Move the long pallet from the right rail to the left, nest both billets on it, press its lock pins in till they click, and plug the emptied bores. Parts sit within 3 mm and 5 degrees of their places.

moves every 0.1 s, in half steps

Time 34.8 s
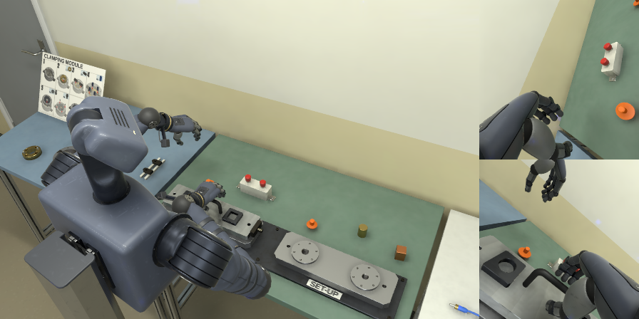C542 R455780509514594531539466585045t515516624i521578626m504575625r488577621l471577610e493760415 L434757567499594534407512465045t515483625i521423626m504423626r487423622l472421609e344736509

Ri500501500
hold
hold
R500496500
R500484500
R500468500
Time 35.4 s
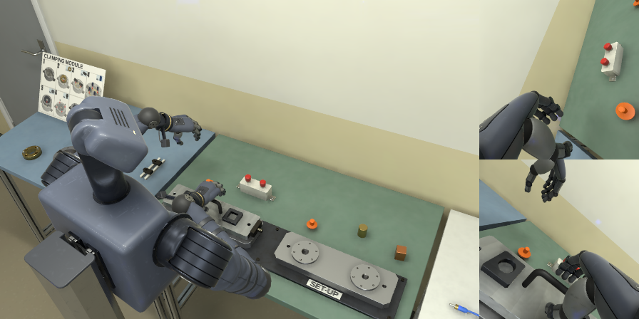C542 R455779509514594531539466585050t515514624i521579626m504579625r488580622l472582609e493760415 L434756567499594534407512465045t515483625i521423626m504423626r487423622l472421609e344736509

R500454500
R500448500e505490522
R500452500
R500460500
R500476500
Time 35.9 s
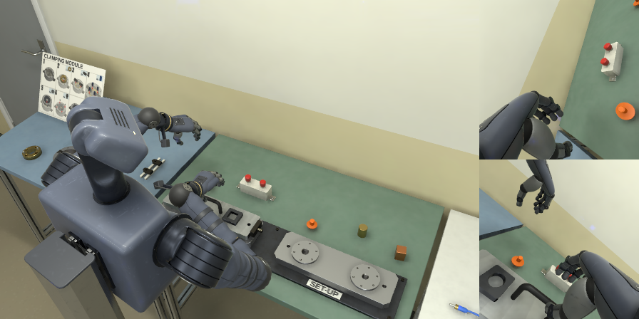C542 R455766509514594531539466585050t515514624i521579626m504579625r488580622l472582609e494758420 L434756567499594534407512465045t515483625i521423626m504423626r487423622l472421609e344736509

hold
hold
hold
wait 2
R501502503
R503504503
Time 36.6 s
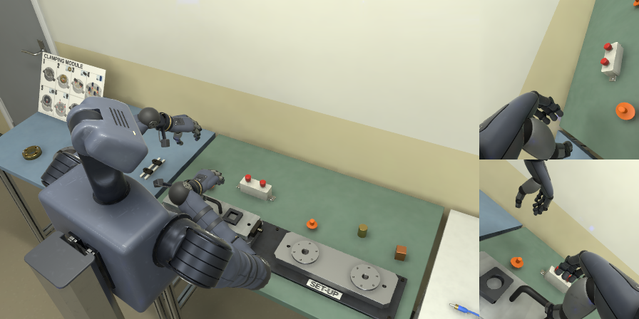C542 R456766509514594531539466585050t515514624i521579626m504579625r488580622l472582609e493758420 L434756567499594534407512465045t515483625i521423626m504423626r487423622l472421609e344736509

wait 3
Rt500499500i500501500
Rt500494501i501508501m501504500r500494498l500499500
Rt500484501i502517501m501513501r500477488l502484498
Rt500478500i502519500m502521501r502461465l506462483
Rt501480498i502517498m502522500r502470454l507459461
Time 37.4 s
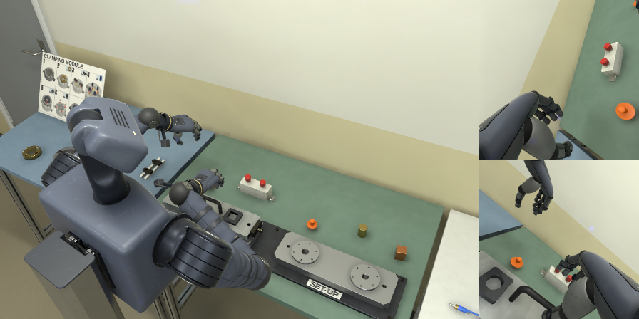C542 R456766510514594531539466585080t515499625i522596627m505592627r488554607l474562605e493758420 L434756567499594534407512465045t515483625i521423626m504423626r487423622l472421609e344736509

Ri501510498r502486460l505476456
Rm501507499l501494472
Rl499503490
Rr500500498l500501497
Rr500500499l500501497
Rr500500499
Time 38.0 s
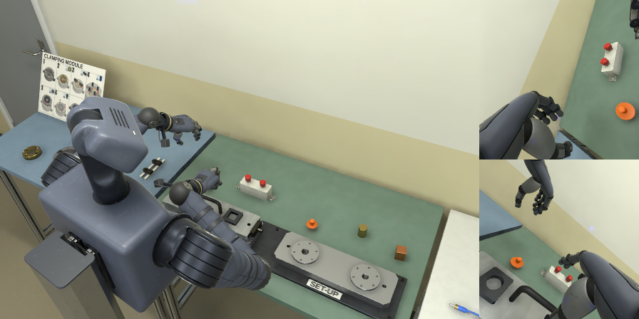C542 R456766510514594531539466585096t516488623i524606624m506606626r490540567l478539561e494758420 L434756567499594534407512465045t515483625i521423626m504423626r487423622l472421609e344736509

hold
hold
R521502492t499501500i500499500m500499499
R546506486498498499500t499509501i500493501m500496499
R569508479497498497500t499517501i500485501m500488500
R584510475497498497500t500516501i500486501m500487500e565488455
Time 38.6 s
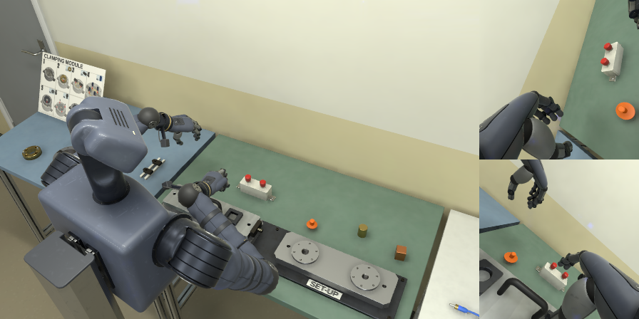C542 R465767507515594530538466586088t515496624i523598625m506601625r490540566l478539560e500758415 L434756567499594534407512465045t515483625i521423626m504423626r487423622l472421609e344736509

R592510472495498496500t500513500i500488500m500487500e570482448
R595510471495500496500t500512500i500489500m500488500e565480444
R594512472497500497500t500507500i500490500m500488500e561478442
R594510472497498497500t500505500i500495500m500495500e560474441
R597510471495498496500i500497500m500495500e556470440
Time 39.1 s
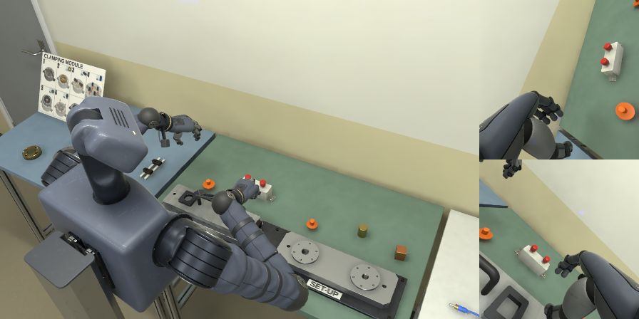C542 R491770499518595527536468588054t515513624i523580626m506582625r490540566l478539560e518752399 L434757567499594534407512465045t515483625i521423626m504423626r487423622l472421609e344736509

R595510471495500496500t500506500i500497500m500498500r500500499l501500499e551466442
R595512471495500496500t500501500i500499500m500497500r500499500e548462443
R594512472497498497500t501506500i500496500m500497500r500500499
R594512472497498497500t500498500i500501500m500499500r500500501
R597510471495498496500
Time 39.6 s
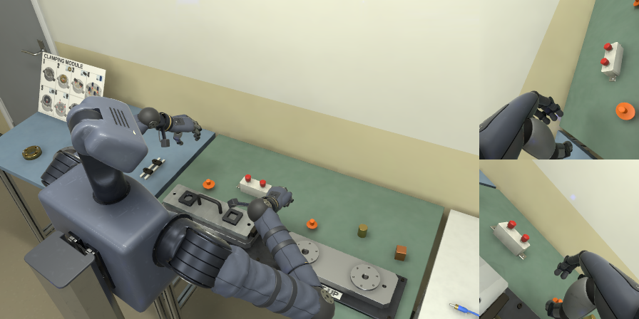C542 R517773491521595524533470590045t515518624i523577626m506579625r490540566l479539559e531741383 L434756567499594534407512465045t515483625i521423626m504423626r487423622l472421609e344736509

R597510471495500496500
R594510472495500496500
R592512472495498496500e526456461
R595512471497498497500e523456464
R595512471497500497500e519460469
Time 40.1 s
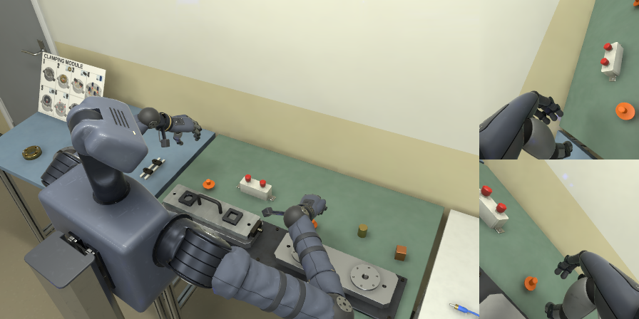C542 R544777483525595520531473591050t515515624i523579626m506579625r490540567l479539559e538730372 L434756567499594534407512465045t515483625i521423626m504423626r487423622l472421609e344736509

R595510471495500496500
R594510472495498496500
R594512472497498497500
R595512471498498495500
R595510471496498494500
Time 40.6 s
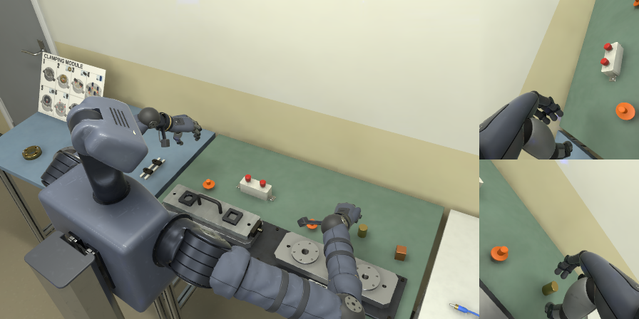C542 R571780475528594517529475592050t515515624i523579626m506579625r490540567l479539559e542721367 L434756567499594534407512465045t515483625i521423626m504423626r487423622l472421609e344736509

R595512471494500495500
R594512472494500495500
R591514473494498493500
R591514473494498493500
R586516475495498496500
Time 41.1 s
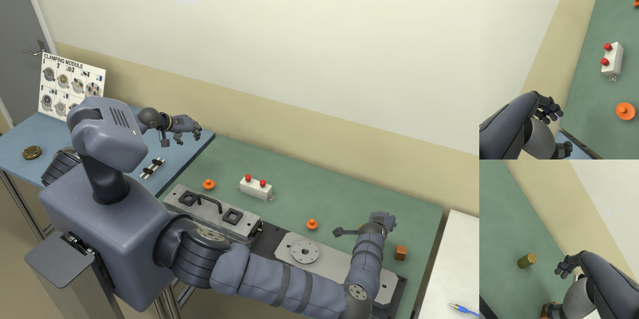C542 R597784467533594512526479594050t515515624i523579626m506579625r490540567l479539559e545715371 L434756567499594534407512465045t515483625i521423626m504423626r487423622l472421609e344736509

R579516477
R564516481e501508527
R543518487501500498500e495520522
R521516492
R508504497
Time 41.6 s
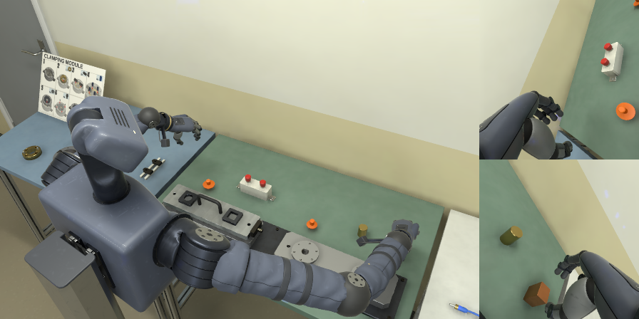C542 R612788463534593512525479594050t515515624i523579626m506579625r490540567l479539559e545716378 L435756567499594534407512465045t515483625i521423626m504423626r487423622l472421609e344736509

hold
hold
R499514502498500499500t500502500i500498500m500498500
R501528503t500504500r500500499
R498532504t500503500i500497500m500497500
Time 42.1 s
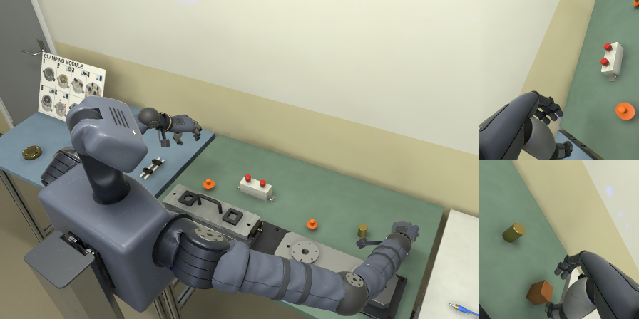C542 R612791463535593511525480595047t515516624i523578626m506578625r490540566l479539559e545719379 L434756567499594534407512465045t515483625i521423626m504423626r487423622l472421609e344736509

R499528502501502498500t500504500
R500528500t501510499i500494499m500495499r500500498l500500498
R500524500t500501500i500499500m500499500r500500501l500499500
Rt500507499i500495499m500495499r500500499l500500499
R500504500t499498500i500499500m500499500r500500501l500500501
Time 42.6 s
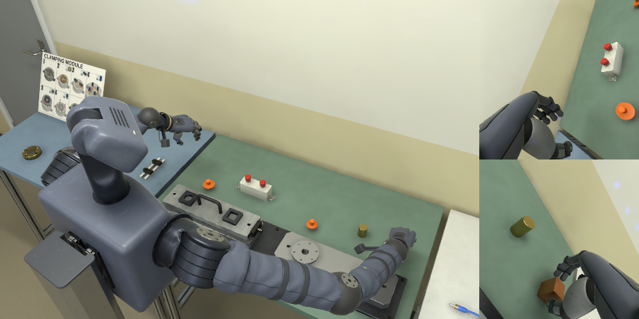C542 R612798464535593511526479594036t515522624i523573625m506574625r490540566l479539559e543723382 L435756567499594534407512465045t515483625i521423626m504423626r487423622l472421609e344736509

Rt500506499i500497500m500498500r500500499
Rt501511498i500496499m500496499r500500497l500500498
Rt501518496i499492499m500492498
Rt501517496i499492499m500492498r500500497l501500497
Rt501517495i499490498m500491498r500500497l501501498
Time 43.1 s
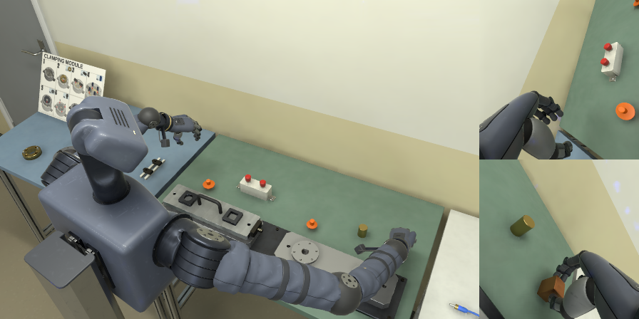C542 R612798463535593511526479594026t515529623i523569625m507570624r490540562l479540556e543723382 L434756567499594534407512465045t515483625i521423626m504423626r487423622l472421609e344736509

Rm499491498l501501498
Rt502518495i499490498m499490498r500500497l500500498
Rm499491497l500500498
Rm500491497r500501497l500500498
hold
R500496500l500501498
R500492500
R500482500500500500500r499501499
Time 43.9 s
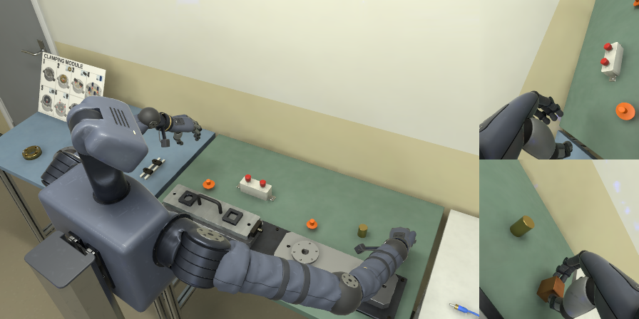C542 R612798463535593511526479594026t516528624i523568625m506569625r491541557l478541551e543723382 L435756567499594534407512465045t515483625i521423626m504423626r487423622l472421609e344736509

R500470500
R500460500
R498458499t500519494r500502499l500501500
R498472499
hold
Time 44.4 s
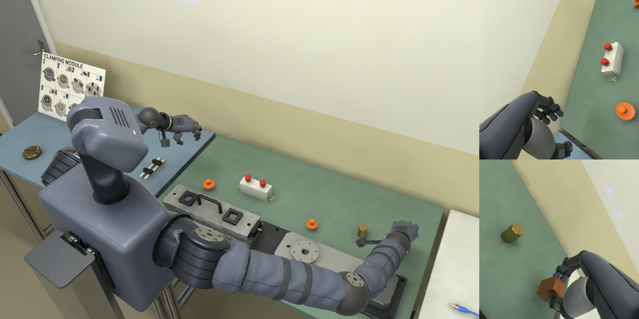C542 R612789463535593511526479594026t516528624i523568625m506569625r490543556l478542551e545717378 L435756567499594534407512465045t515483625i521423626m504423626r487423622l472421609e344736509

hold
hold
R483480503500496500500
R464466508500492500500
R439464514500492500500
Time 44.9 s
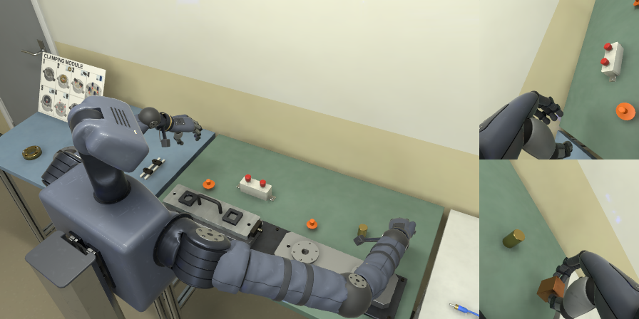C542 R609786464535593512523479595026t515528624i523568625m506569625r490543556l478542551e546715375 L435756567499594534407512465045t515483625i521423626m504423626r487423622l472421609e344736509

R419472518500492500500
R421476519500486500500e503482475
R432484515499476502500
R433486516499468502500
R428488518500464500500
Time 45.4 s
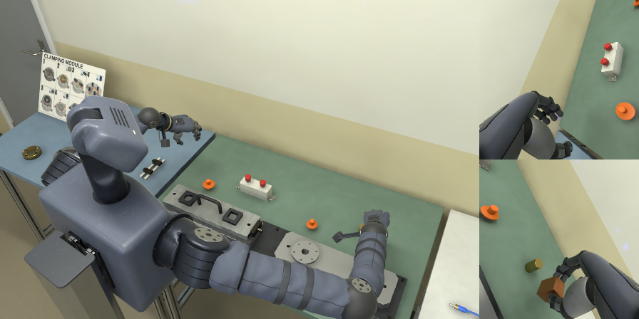C542 R588781469532593517505480598026t515528624i523568625m506569625r490543556l478542551e546709369 L435756567499594534407512465045t515483625i521423626m504423626r487423622l472421609e344736509

R418484520500466500500
R407484521500468500500
R401484523500470500500
R401486523499472502500
R401486523499474502500
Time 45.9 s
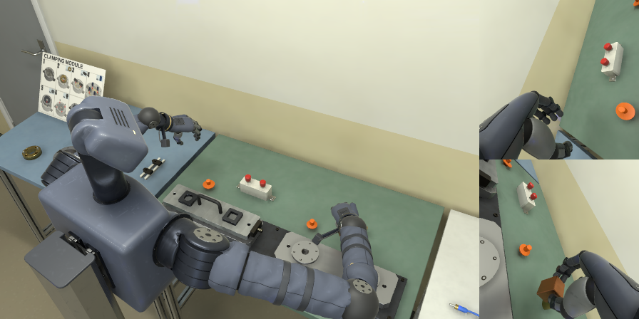C542 R563778475526593526476481595026t515528624i523568625m506569625r490543556l478542551e546708368 L435756567499594534407512465045t515483625i521423626m504423626r487423622l472421609e344736509

R401486523500474500500e503498512
R401488523500474500500
R403486524499474502500
R401486523499474502500
R401486523500474500500
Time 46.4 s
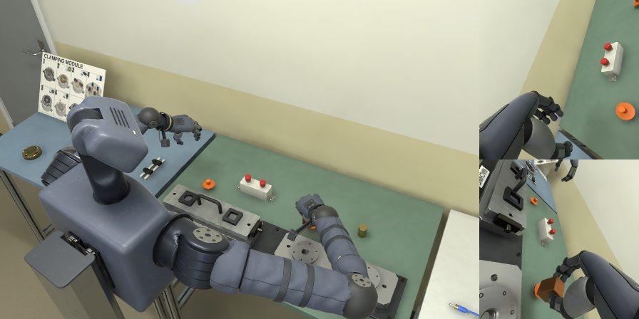C542 R536775482519593531453481586026t515528624i523568625m506569625r490543556l478542551e547710372 L435756567499594534407512465045t515483625i521423626m504423626r487423622l472421609e344736509

R401488523500474500500
R403486524499474502500
R403486524497472501500e502506549
R405486525498470499500e500506553
R410490523500468500500e497508554
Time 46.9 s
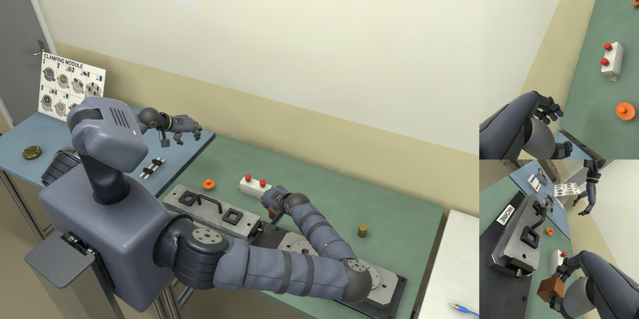C542 R509772489510594533432482571026t515528624i523568625m506569625r490543556l478542551e547713384 L435756567499594534407512465045t515483625i521423626m504423626r487423622l472421609e344736509

R419492518499466502500
R434494514499466502500
R448494514500470500500
R456498511500480500500
R458498510500488500500
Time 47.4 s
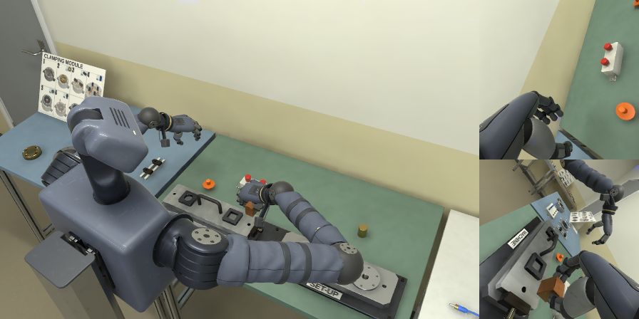C542 R491771493501594534415482550026t515528624i523568625m506569625r490543556l478542551e545715396 L435756567499594534407512465045t515483625i521423626m504423626r487423622l472421609e344736509

R456500509
R453500512500498500500
R453504512
R456510509499498502500e489508530
R466520507502496501500e489510524
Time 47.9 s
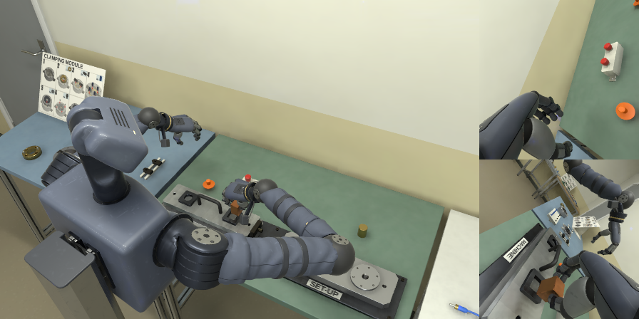C542 R478773496499594534413482547026t515528624i523568625m506569625r490543556l478542551e542718405 L434756567499594534407512465045t515483625i521423626m504423626r487423622l472421609e344736509

R478524505502496501500
R488516501500496500500
hold
hold
hold
hold
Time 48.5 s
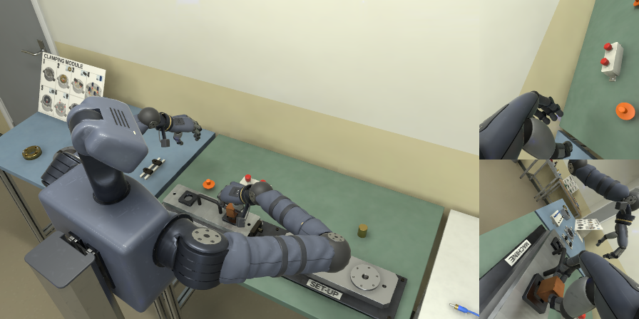C542 R475776497498594534412482545026t515528624i523568625m506569625r490543556l478542551e541719407 L435756567499594534407512465045t515483625i521423626m504423626r487423622l472421609e344736509

R500498500500502500500
R499500497
R499500497500502500500
R499500497501502498500
R499502497501502498500
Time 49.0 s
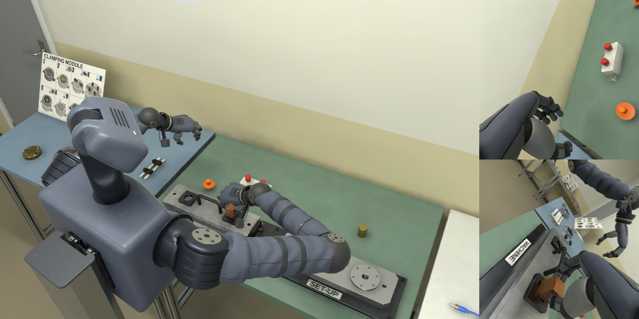C542 R475777497500594534413483546026t515528624i523568625m506569625r490543556l478542551e541720407 L435756567499594534407512465045t515483625i521423626m504423626r487423622l472421609e344736509

R499504497
R500508500
R500512500
R499514497
R499514497
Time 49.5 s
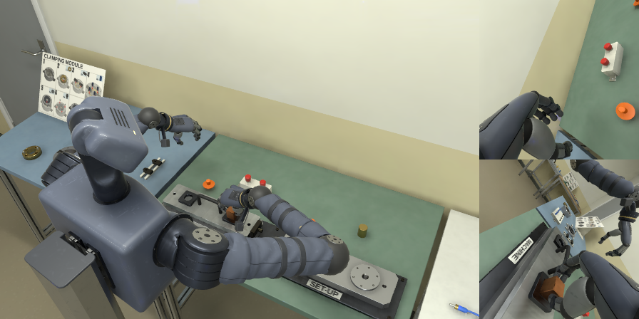C542 R475780497500594534413483546026t515528624i523568625m506569625r490543556l478542551e540721407 L435756567499594534407512465045t515483625i521423626m504423626r487423622l472421609e344736509

hold
R500500500
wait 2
R500502500t500510498i500495499m500496499
Rt500499500i500499500m500499500
Rt500499500i500502500m500501500
Rt500498500i500503500m500503500
Rt500497500i500504500m500504500
hold
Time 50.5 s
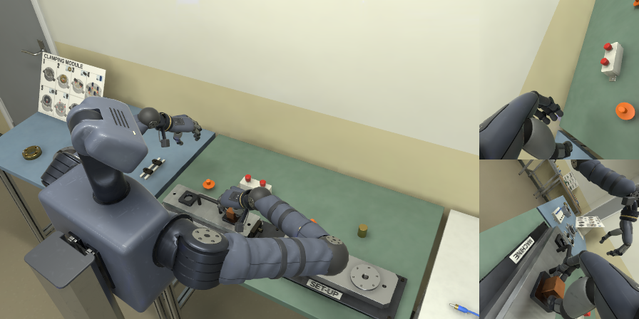C542 R475781497500594534413483546032t515525624i523571625m506572625r490543556l478542551e540722407 L434756567499594534407512465045t515483625i521423626m504423626r487423622l472421609e344736509

Rt500497500i500501500m500501500r500499501l500499501
Rt500497500r500499502l500500503
R500490500r500498506l500499504 L497500501
R500474500r500499504l501498506 L494500504
R512464499500502500500t500499500i500501500r500499507 L488500508500498500500
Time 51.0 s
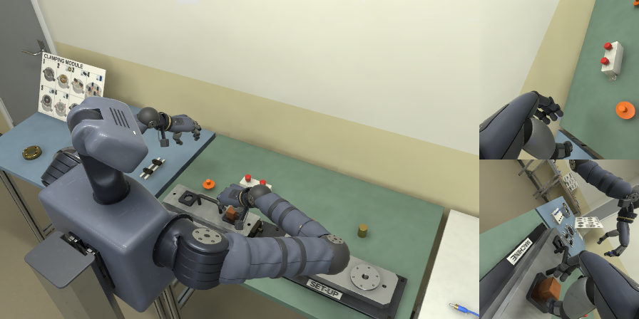C542 R476777497500594534413483546037t515521624i523573625m506573625r490541561l478540557e540721407 L434756568499594534407512464045t515483625i521423626m504423626r487423622l472421609e344736509

R532466497498504499500r500499505l500500502 L485500509500496500500
R555474494498506499500t500499500m500501500r500499503l500500502 L483500508500496500500
R578486494500506500500r500500502 L482498510500494500500
R587498491499512497500t500498500i500501500m500502500r500500501 L482498511500494500500
R585504492498524495500 L479500512500494500500
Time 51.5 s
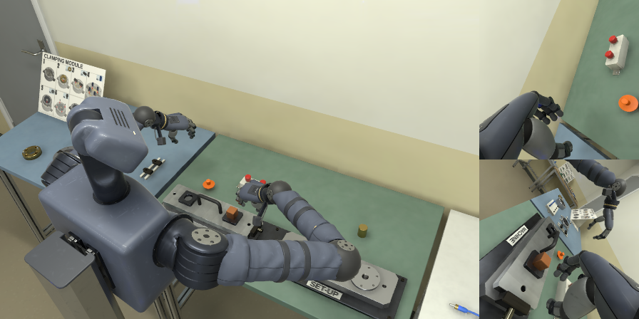C542 R494773495505594533418485555039t515520624i523574625m506574625r490540566l478540559e545715398 L429756570497594534409512460045t515483625i521423626m504423626r487423622l472421609e341735508

R585506492496530494500t500498500i500502500e510482467 L475500515500494500500
R587508493496528494500l501499500e510482469 L473500516500494500500
R593510494496526494500t500498500m500501500e507488470 L471500515500494500500
R595512490497522497500e506490472 L471500515500494500500
R595512490497520497500i500501500m500501500 L472500518500492500500
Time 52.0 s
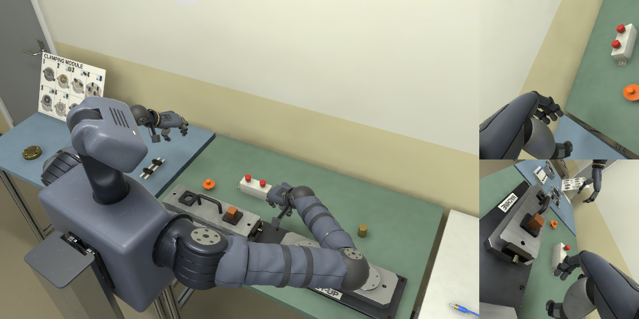C542 R520776493516595527433490574043t515518624i523576625m506576625r490540566l479539559e547712390 L421757575495594534412512454045t515483625i521423626m504423626r487423622l472421609e337732507

R596512493497520497500m500501500 L472498518500492500500
R596514493498518495500t500499500m500501500 L471500515499494502500
R594514492498518495500 L471500515499494502500
R594512492497520497500t500499500i500501500m500501500 L473500516502492501500
R596512491497520497500 L473500516500492500500
